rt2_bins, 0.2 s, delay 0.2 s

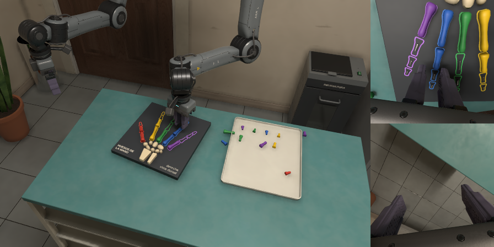R 583 -277 187, 0 1 -100, 52 85 0, 94. L 413 181 67, 0 0 -100, -11 -99 0, 23. Base. Camera 1099 608 892, -60 -36 -72, -51 86 0

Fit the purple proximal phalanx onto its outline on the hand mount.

0 128 128 128 128 128 128 0 113 163 128 128 128 121 191 128 128 128
